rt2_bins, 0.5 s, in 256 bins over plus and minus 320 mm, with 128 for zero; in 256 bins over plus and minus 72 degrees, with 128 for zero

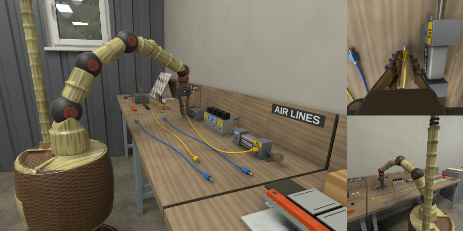R 755 -6 43, 7 0 -100, 92 -39 6, 16. Base. Camera -179 -942 365, 64 72 -25, 75 -67 0

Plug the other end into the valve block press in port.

0 114 107 142 145 92 84 255 128 128 128
